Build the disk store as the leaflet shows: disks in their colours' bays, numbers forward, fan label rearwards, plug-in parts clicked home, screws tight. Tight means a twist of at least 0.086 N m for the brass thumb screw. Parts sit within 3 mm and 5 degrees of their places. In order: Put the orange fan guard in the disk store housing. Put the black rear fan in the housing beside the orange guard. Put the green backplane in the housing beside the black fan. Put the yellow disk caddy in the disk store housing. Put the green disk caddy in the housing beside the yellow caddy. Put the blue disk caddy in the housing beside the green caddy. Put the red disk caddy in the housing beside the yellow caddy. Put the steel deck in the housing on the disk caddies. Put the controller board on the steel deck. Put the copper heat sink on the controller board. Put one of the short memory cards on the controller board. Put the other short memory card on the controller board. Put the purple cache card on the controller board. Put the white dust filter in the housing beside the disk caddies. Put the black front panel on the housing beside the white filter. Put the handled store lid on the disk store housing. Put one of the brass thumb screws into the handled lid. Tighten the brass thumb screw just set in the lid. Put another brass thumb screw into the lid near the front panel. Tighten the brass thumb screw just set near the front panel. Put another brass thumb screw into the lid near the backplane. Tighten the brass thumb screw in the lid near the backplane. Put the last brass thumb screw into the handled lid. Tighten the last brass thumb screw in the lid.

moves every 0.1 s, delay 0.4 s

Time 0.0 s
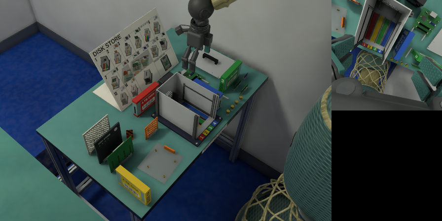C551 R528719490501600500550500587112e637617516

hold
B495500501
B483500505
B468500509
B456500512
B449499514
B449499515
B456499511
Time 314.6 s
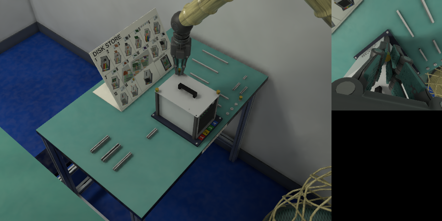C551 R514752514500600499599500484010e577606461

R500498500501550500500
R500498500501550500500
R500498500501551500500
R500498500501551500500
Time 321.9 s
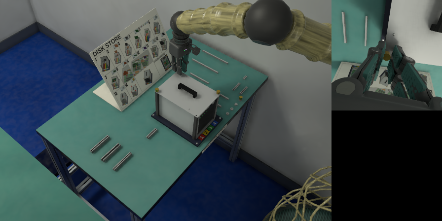C551 R514751514500600500430500429020e562628426

R500499500500449500500
R500499501500449500500
R500499500500449500500
R500500499500450500500
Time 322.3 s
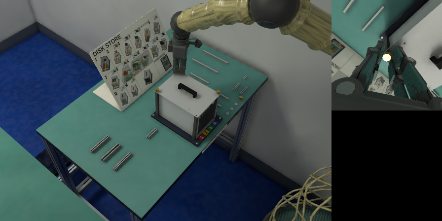C551 R514752514500600500494500400019e566620435

R500499500501450500500
R500499500501449500500
R500499500500449500500
R501500500500449499500
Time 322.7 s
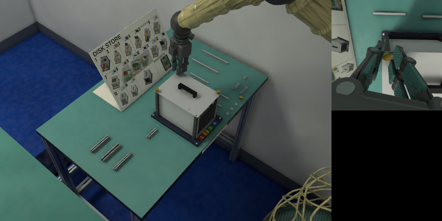C551 R514751514500600500558500418019e571611448

R500500500500450500500
R500500500500450500500
R501499500500449500500
R500499500500449500500
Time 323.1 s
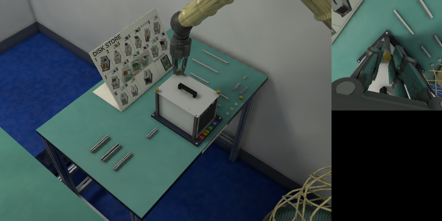C551 R514751514500600500600500491019e577605462

R500500500500450500500
R500500499500450500500
R500499499501452500500
R501499500501465500500
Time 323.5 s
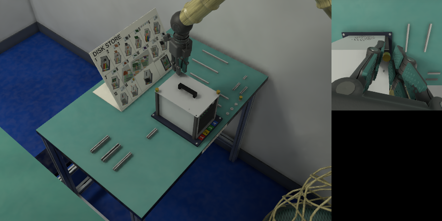C551 R514751514500600500577500564019e583602477

R501500500500481500481
R500500499500498500500
R500500499500514500500
R499499500500531500500
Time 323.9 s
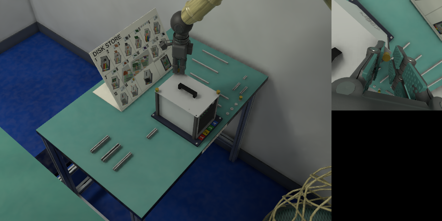C551 R514751514500600500513500599019e590603491

R499499500500545500500
R500499500500551500500
R500499500500552500500
R500499500500552500500
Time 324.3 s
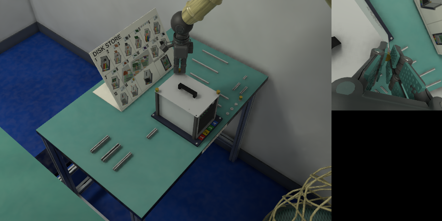C551 R514752514500600500501500600009e590603492

R500499500500551500500
R500499500500551500500
R500499500501551499500
R500499500500551499500
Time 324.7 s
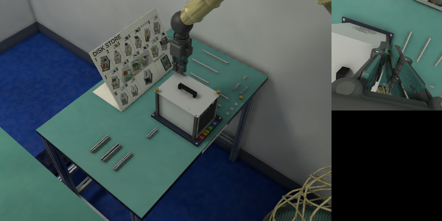C551 R514752514500600499569500572009e585602479

R500499500500551500500
R500499500501551500500
R500499500501550500500
R500499500500550500500
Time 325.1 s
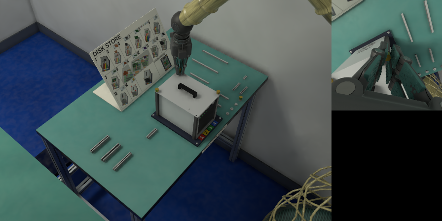C551 R514752514500600500600500503009e578605464

R500499500500551499500
R500499500500551499500
R500499500501550500500
R500499500501551500500
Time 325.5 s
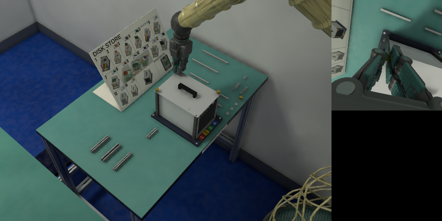C551 R514752514500600500574500432009e572610450

R500499500500549500500e489522473
R500499500500489500500e502496505
hold
hold
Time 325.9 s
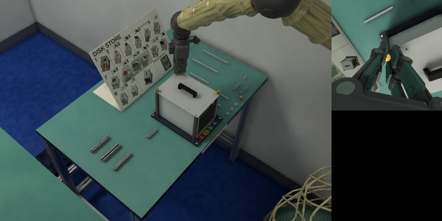C551 R514752514500600500506500400009e567618437

hold
R500499499
R500499499500499500515
hold
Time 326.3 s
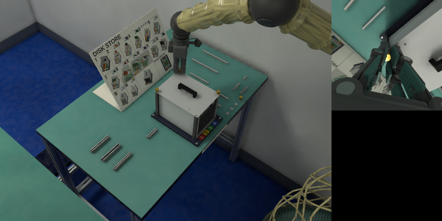C551 R514752514500600500494500400009e566620435

hold
hold
R501498500
R501489500
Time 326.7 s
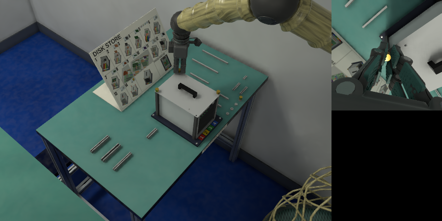C551 R514752514500600500496500400015e566619435

R502479500500498500510
R506474499500492500500
R511477499500486500500
R517487500500479500500
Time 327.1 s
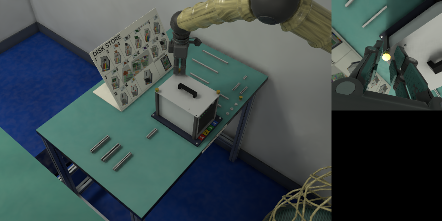C551 R514751514500600500496500400024e566619435

R521497499500473500500
R522501498500471500500
R522501499500472500500
R522503499500472500500
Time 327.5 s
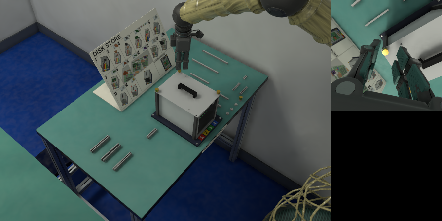C551 R516742514500600500508500400034e571612435

R522506499500471499500
R522509499500471499500
R521510499500472500500
R522513498500472500500
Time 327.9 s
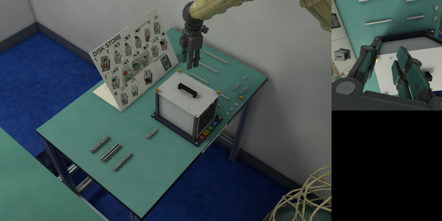C551 R525741514499600500548500412034e578602442

R523515498501472500500
R522516499501471500500
R521516499500471500500
R522516499500472500500
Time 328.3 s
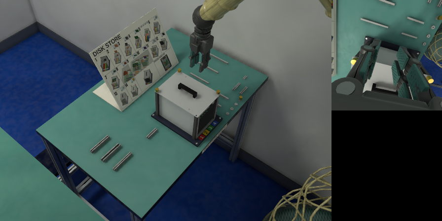C551 R535745513500600500581500441034e585596452

R522517499500472499500
R522516498500472499500
R522516498500472500500
R522516499500472500500
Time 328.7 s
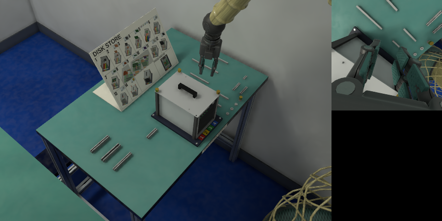C551 R545752513500600500598500481034e590592466

R522517499500472500500
R522517498500472500500
R521516499501471500500
R522516499501471500500
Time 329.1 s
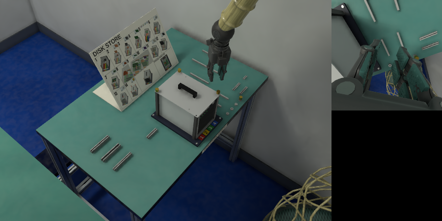C551 R554759512500600500597500524034e594593479

R522517498500472500500
R522517499500472500500
R522516499500472500500
R522516498500472500500
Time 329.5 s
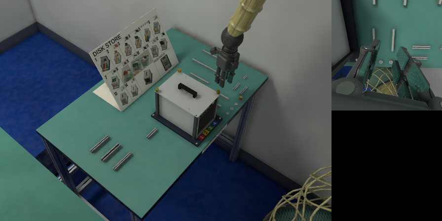C551 R564767512500600500578500563034e597595490

R522516498501472500500
R522517499501472500500
R521516499500473499500
R517512499500478500500
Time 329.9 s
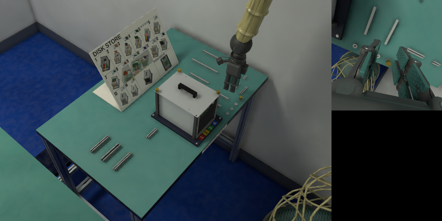C551 R574774511500600500544501590034e599599500

R512508499500485500500
R506504499500493500500
R502501499
hold
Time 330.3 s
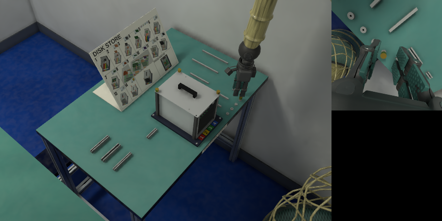C551 R583781511500600500503500600034e597604505

hold
R500506499501500500500
R499513498
R499515497500501499500
